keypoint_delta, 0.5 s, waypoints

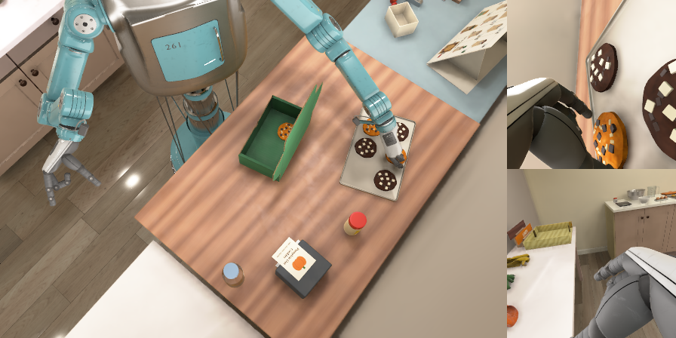R -474 995 329, 32 67 -67, -90 0 -44, 72, tips 15 -12 123, 15 105 124, 6 44 75. L 461 1325 567, 49 87 8, -18 2 98, 52, tips 15 -1 125, 15 -92 126, 6 -44 74. Base. Camera 2250, -2 93 36, 100 2 0

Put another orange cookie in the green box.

R500500500496500498504500502t500500500i500500500m500499499 L501514500504499479496500520t500492500i500511500m500500500 B500500500
